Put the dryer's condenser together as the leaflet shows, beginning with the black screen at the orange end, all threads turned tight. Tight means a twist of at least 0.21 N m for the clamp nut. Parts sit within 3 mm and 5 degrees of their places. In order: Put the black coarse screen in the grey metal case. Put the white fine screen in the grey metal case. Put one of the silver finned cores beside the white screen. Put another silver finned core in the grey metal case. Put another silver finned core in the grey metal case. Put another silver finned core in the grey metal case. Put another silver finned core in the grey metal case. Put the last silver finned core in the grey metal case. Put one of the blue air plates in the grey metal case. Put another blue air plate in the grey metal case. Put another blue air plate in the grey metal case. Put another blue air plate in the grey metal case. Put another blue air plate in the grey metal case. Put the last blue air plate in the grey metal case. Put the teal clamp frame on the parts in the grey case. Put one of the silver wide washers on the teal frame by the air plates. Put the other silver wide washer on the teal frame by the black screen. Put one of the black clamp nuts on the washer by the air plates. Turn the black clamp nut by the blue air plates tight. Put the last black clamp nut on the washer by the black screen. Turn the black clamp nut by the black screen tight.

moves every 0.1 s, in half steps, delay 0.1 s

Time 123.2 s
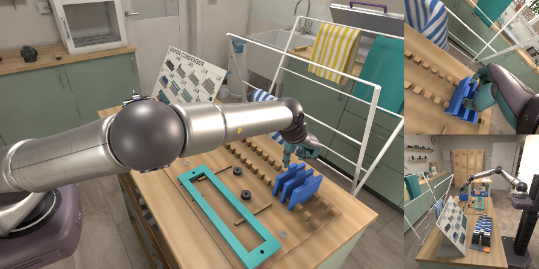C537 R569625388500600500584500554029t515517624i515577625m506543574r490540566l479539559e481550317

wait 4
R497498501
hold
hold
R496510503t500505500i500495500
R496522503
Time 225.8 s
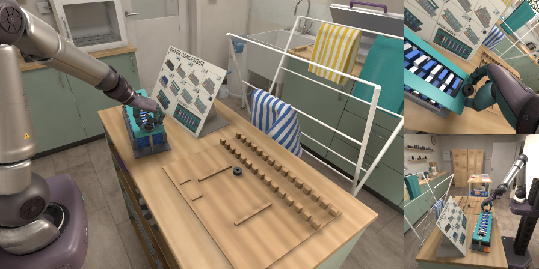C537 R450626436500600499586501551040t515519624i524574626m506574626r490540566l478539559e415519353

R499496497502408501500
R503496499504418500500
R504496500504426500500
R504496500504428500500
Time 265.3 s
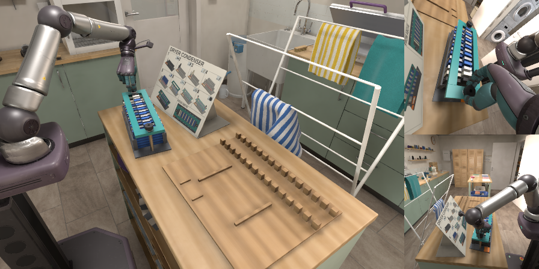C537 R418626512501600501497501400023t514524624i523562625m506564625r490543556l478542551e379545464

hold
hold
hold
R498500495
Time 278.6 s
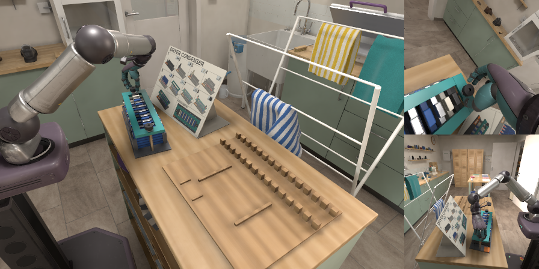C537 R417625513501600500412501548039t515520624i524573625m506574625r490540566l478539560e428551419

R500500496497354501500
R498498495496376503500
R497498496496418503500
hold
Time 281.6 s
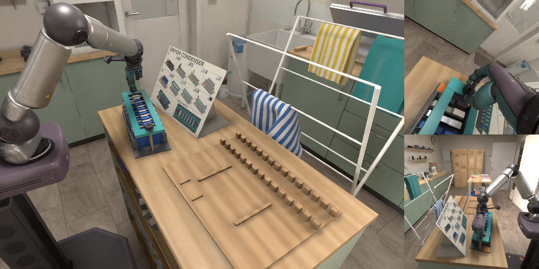C537 R417626513500600498471502596023t515526624i524565625m506565625r491541558l479540552e411533412

R503498495504600497500e354442547
R503498495502588497500e372460547
R500498496501578498500r500501499l500501500
R500498496501572498500
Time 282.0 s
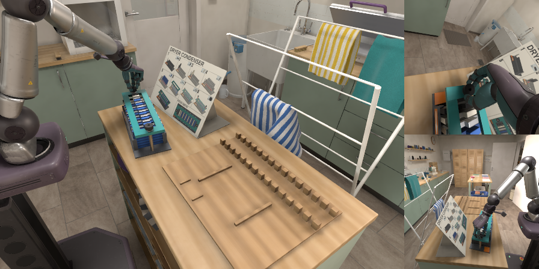C537 R418626513500600499529501596023t515527624i524565625m506565625r490542557l478541551e388522419

R500498496501568498500
R500498496499570497500
R500498496498578499500e422504548
R502498497499590497500
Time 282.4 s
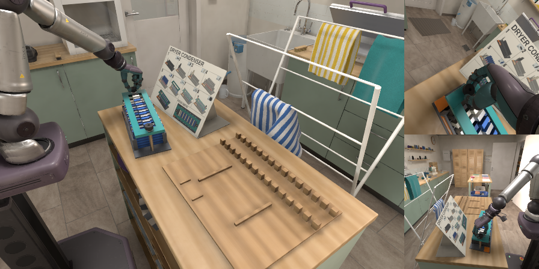C537 R417626513499600500562500578023t515527624i524565625m506565625r490542556l478542551e373520426

R502498497499602497500
R502498497499620497500
R502498497499634497500
R500498496499644497500
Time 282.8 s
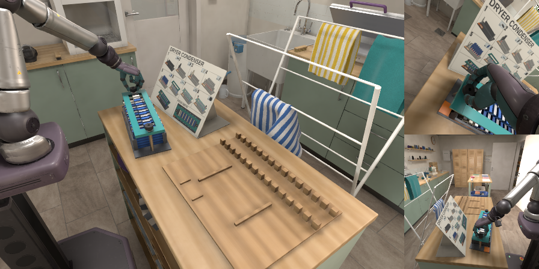C537 R418626513499600500593501537023t515527624i524565626m506565625r490542556l478542551e363522434

R500498496499648497500
R500498496498648499500
R497498496498648499500t503525492i498489496m500492497r500501499
R497498496497648501500
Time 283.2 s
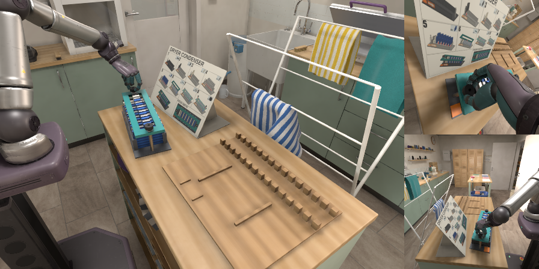C537 R418626513500600501592500461023t515525624i524563625m506564624r490542556l478542551e358530450

R497498496497648501500
R499498497499648502500
R499498497499632502500
R499498497499590502500
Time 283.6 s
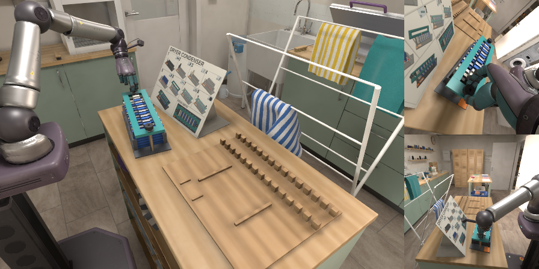C537 R418626513501600501536500407023t513526624i524564625m506565625r490543556l478542551e363543465

Rt507524492m499491496
hold
hold
hold
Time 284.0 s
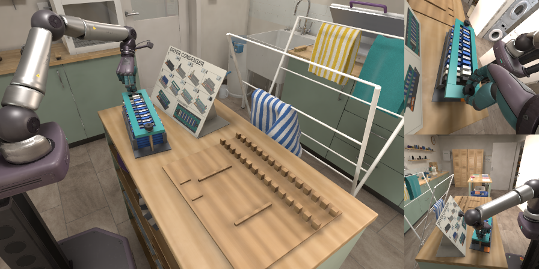C537 R418626513501600499498499400023t514526624i524564625m505565625r490543556l478542551e368549470

hold
hold
hold
hold
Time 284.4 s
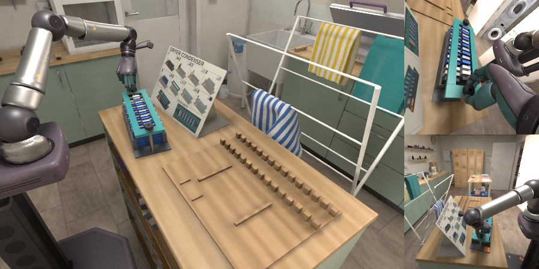C537 R417626513501600499497499400023t515526624i524564625m505565625r490543556l478542551e369549470

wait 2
R499496497502498501500t502514497i499493498m500495498
R499496497502492501500t500501500i500499500m500499500
R499496497501482503500t500498500i500502500m500502500
R499498497501468503500t500497500i500504500m500504500
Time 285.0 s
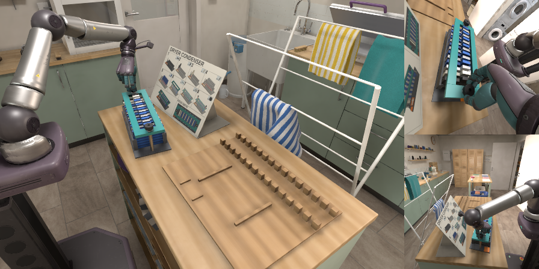C537 R418626513501600500499500400026t514524624i524565625m505565625r490543556l478542551e368549470

R499498497500434500500t500494500i500508500m500507500r500499502l500499501e475468475
R499500497500398500500m501507500r500498504l501498503
R497498496500370500500t501498500m501504500r500499503l501497504
R497498496500356500500r500499506l501499505
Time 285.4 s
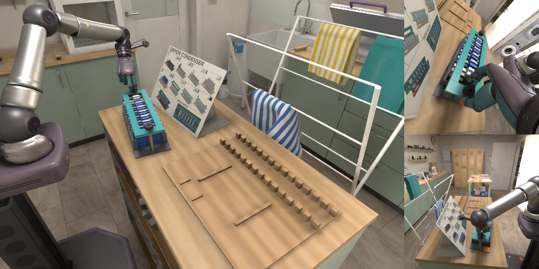C537 R418626513500600500535500406039t514519624i524573626m506573625r490541559l478540553e365545466

R499496497500350500500
R498498499498348499500l500500503
R497498498498348499500r500500502
R497500498500348500500r500500502l500500502
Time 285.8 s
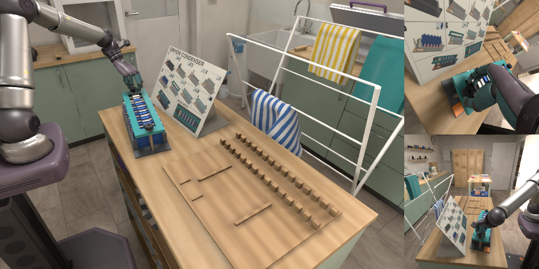C537 R418626513500600500591500459039t515520624i524573626m506573625r490541564l479539558e359532453

R495498497500348500500
R495498497503350499500r500499501
R495498497503368499500
R497498496503390499500r500500501
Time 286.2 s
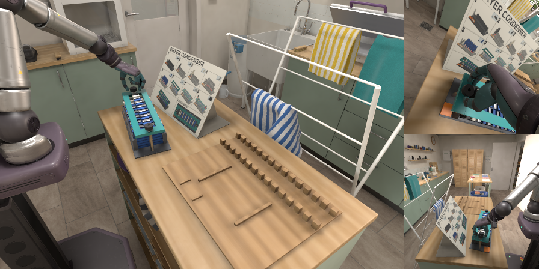C537 R418626513499600499593501538039t515520624i524573626m506573625r490540566l479539559e362523436

R499496497503408499500
R501496498503416499500
R501496498503420499500e580498451
R501496498503422499500
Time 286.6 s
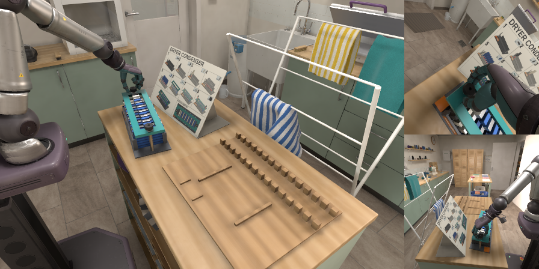C537 R417626512499600498562502579039t515520624i524573626m506573625r490540566l479539559e372520427

R501496498503424499500e595512453
R503494499504420500500e607522452
R502494501503410502500
R500494500503402502500
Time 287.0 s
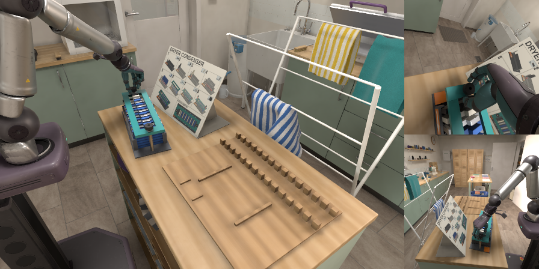C537 R418627512501600498524502597039t515520624i524573626m506573625r490540566l479539559e386522420

R500492500503388502500
R500490500504374505500e646586477
R501492498503362504500e640602503
R501494498503354504500e625612534
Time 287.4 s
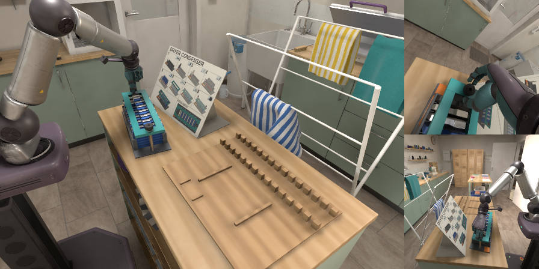C537 R417626513501600498465502593039t515520624i524573626m506573625r490540566l479539559e407530414

R502496497503350504500
R502498497501350503500
R502500497499350502500
R500500496498348503500
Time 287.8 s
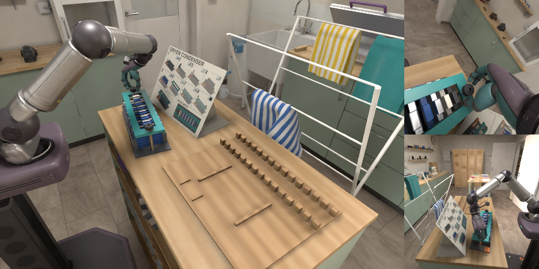C537 R418626513501600501408501540039t515520624i524573626m506573625r490540566l479539559e424547421

R500500496496372503500
R498498495496416503500
R498498495
hold
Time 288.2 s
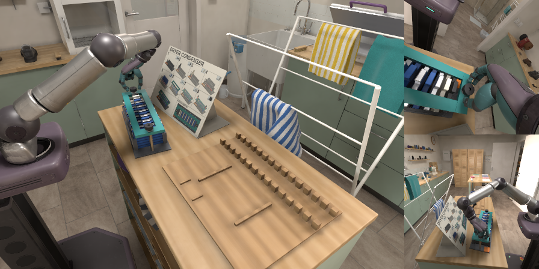C537 R418626513500600501403500478039t515520624i524573626m506573625r490540566l479539559e427559437

hold
hold
hold
hold
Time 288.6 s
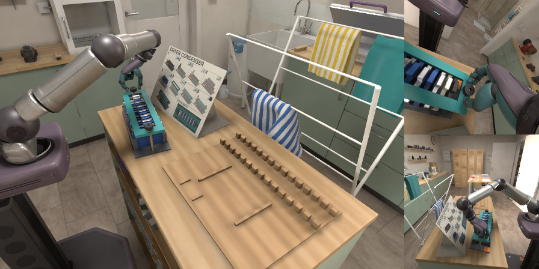C537 R418626513500600500403500474039t515520624i524573626m506573625r490540566l479539559e427560438

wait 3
Rt500503501i499496500m500497501
R501500498t500504501i499494500m500496501
Rt500504500m500495500
Rt500506500i500494500m500494500
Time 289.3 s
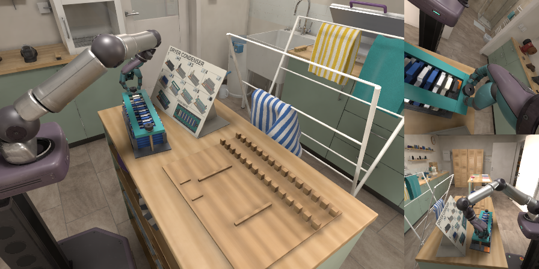C537 R418626513500600500403500474032t515522625i523569626m506570626r490540566l479539559e427560439

Rt500505500i500499500m500494500
R499498497t499505500m500499500
Rt500505498i500495498m500497498r500500499
R499498497500506500500t501514496i499490498m500492497r500500497l500500498
R499498497500542500500t502517495i499488497m500490496l501500497
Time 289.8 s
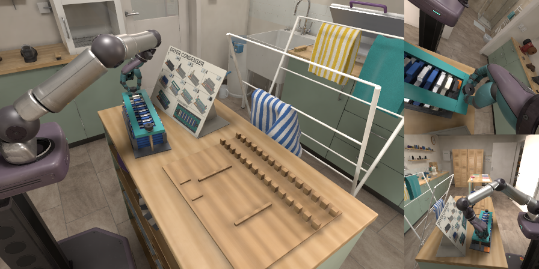C537 R418626513500600500403500474027t515526625i524568626m506568626r490540566l479539559e427560439

R499498497501584498500t502518495r500500497
R500498496501618498500t502520494i498488497m499490496r500500497l501501497
R502498497503634499500t502522493i498487496m499489496r500500497
R501498498502640501500t503524492i498486496m499488495r500500497l500500498
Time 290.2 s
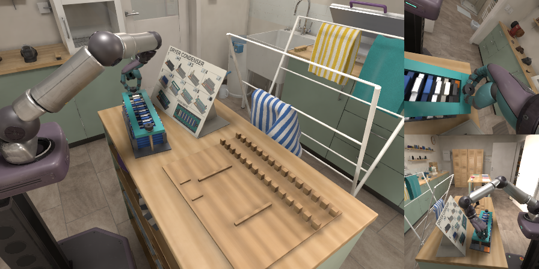C537 R418626513501600499400501507024t515527624i524566625m507566625r490540562l479540556e427555431

R501498498502644501500t503525492r500500497l500500498
R501498498502644501500i497486496l500500498
R500498496503644499500m500489496r500501497l500501498
R500498496503644499500
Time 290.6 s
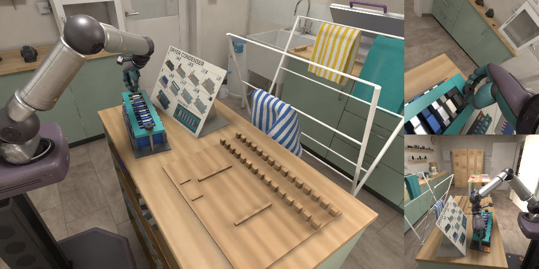C537 R418626513500600499432501574023t516527624i525565625m506565625r491540559l479540553e420541416

R502500497501640498500
R503500495503624499500t502526491i498487496r499501499l500501499
R503498495504604497500
R503498495504588497500e374462544
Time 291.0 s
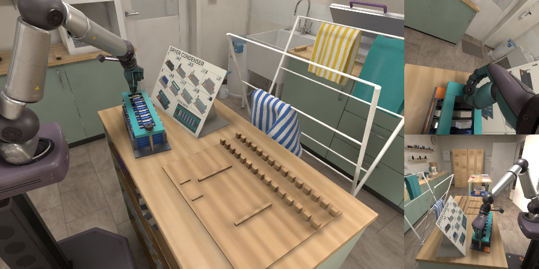C537 R418626513500600498501502600024t515527624i524565625m506565625r490541557l478541552e398526416

R502498497501580498500r500502499e387476546
R502498497501576498500e398486546
R500498496501576498500e408494545
R502498497499576497500
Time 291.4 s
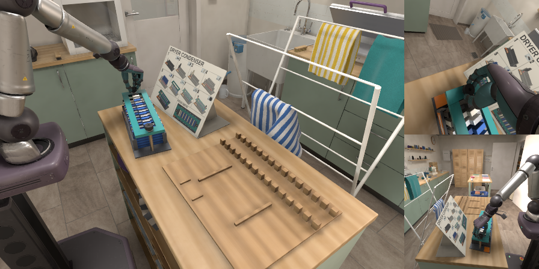C537 R418626513499600500545501589023t515527624i524566625m506565625r490543556l478542551e379521423

R502498497499584497500
R502498497499598497500
R502498497499612497500
R502498497499626497500
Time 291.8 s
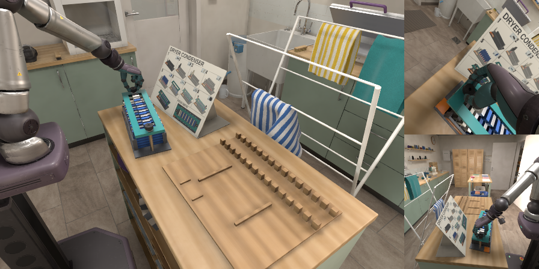C537 R418626513499600500579501562023t516527624i524566625m506565625r490543556l478542551e367521430

R502498497497636496500
R502498497497642496500
R502498497497642496500
R499498497499644497500
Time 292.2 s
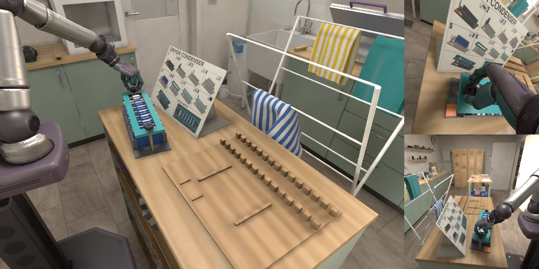C537 R418626513499600501600501497024t515526624i524565625m506565625r490543556l478542551e358526443

R499498497498642499500
R499498497497644501500t504527491m499491496
R499498497497642501500
R499498497499642502500
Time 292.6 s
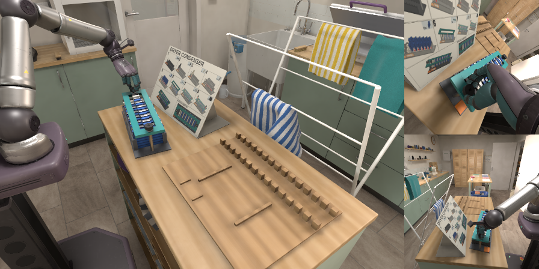C537 R418626513501600501569500428024t514526624i524564625m506565625r490543556l478542551e358537459

R499498497499630502500
R499498497498592503500t506527491m500490496
hold
hold
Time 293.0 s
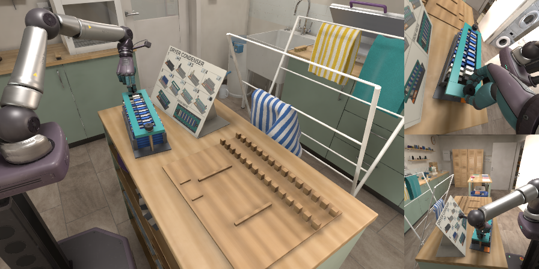C537 R418626513501600501507501400023t513526624i524564625m505566625r490543556l478542551e366549470

hold
Rt508526491m500489496
hold
Rt506518495i498492497m500492497
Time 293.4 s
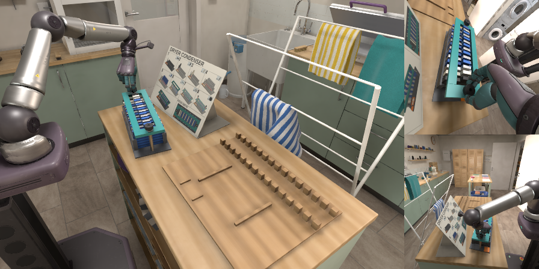C537 R418626513500600500498500400023t513526624i524565625m505566625r490543556l478542551e367550471

R499498497500498500500t501504499i500498499m500498499
R499496497500492500500t499498500i500501500m500501500
R499496497500482500500t499497500i500503500m500504500
R497498496500466500500t500494500i500507500m500507500r500499501l500500501
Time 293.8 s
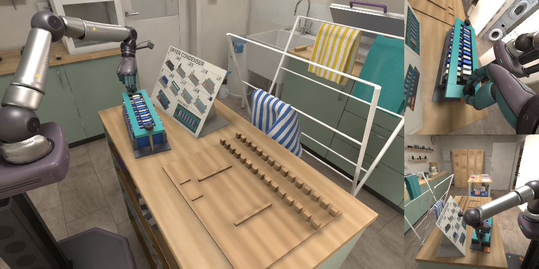C537 R418626513500600500500500400026t513525624i524566625m505567625r490543556l478542551e367550471

R497498496500438500500t501494500i500508500m500508500r500498504l501498503
R497498496500414500500t502496500i500505500m501504500r500499503l500499503
R497498496500396500500t502499500r500498506l500498505
R499498497500388500500r500499504l500499503
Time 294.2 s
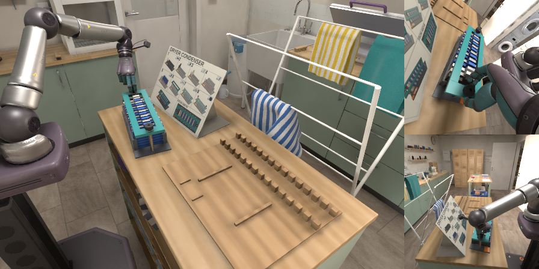C537 R418626513500600500526500403040t514519624i524574625m506575625r490542559l478540554e363546468

R499498497500384500500t501501500r500500504l500500503
R499498497500382500500r500500502l501500502
R497498496500382500500r500500502
R497498498501394498500r500500502
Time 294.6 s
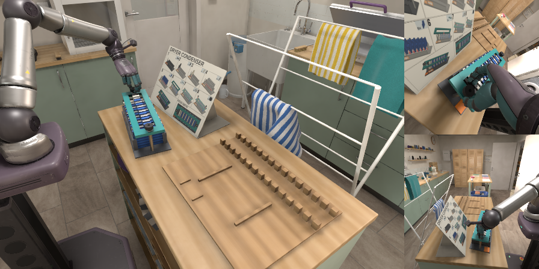C537 R418626513500600500577500436039t515520624i524574625m506574625r490541564l478540558e357536458

R495498497501424498500r500500502l500500501
hold
hold
hold
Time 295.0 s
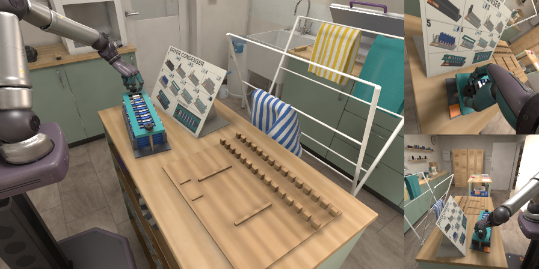C537 R418626512500600500597500477039t515520624i524574625m506574625r490541566l479539559e356529448

hold
hold
R498498499t500505500i499495500m500495500
hold
Ri500495500m500495500
